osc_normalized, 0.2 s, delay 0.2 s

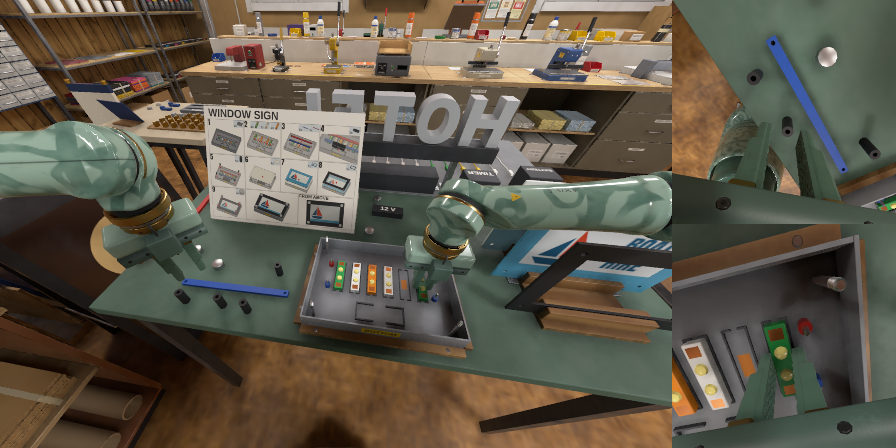R 441 -187 20, 0 0 -100, -14 -99 0, 17. L 413 263 114, 1 0 -100, 64 -77 0, 25. Base. Head 0 44. Camera 181 0 448, 72 0 -69, 0 -100 0

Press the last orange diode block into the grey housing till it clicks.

[0.000, 0.000, 0.000, 0.000, 0.000, 0.000, 0.42, 0.000, 0.000, 0.000, 0.000, 0.000, 0.000, 0.55, 0.000, 0.000, 0.000, 0.000, 0.000]
